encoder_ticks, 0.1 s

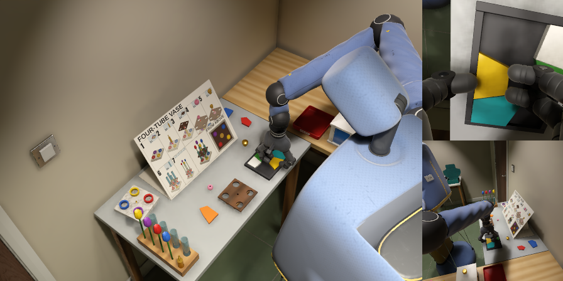R joints 83 42 -112 118 -68 -17 141, 584 -194 19, 0 0 -100, 92 40 0, 33, tips 0 -29 159, 15 26 160, -15 26 160. Torso joints 781. Base. Camera -281 578 1460, 58 -32 -75, -53 -84 -5
2990,2522,772,3391,1273,1850,3650,33,0,-29,159,15,26,160,-15,26,160,781,0,0,2048

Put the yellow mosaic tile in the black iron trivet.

2991,2521,772,3391,1273,1850,3649,37,0,-32,159,15,29,160,-15,29,160,781,0,0,2048
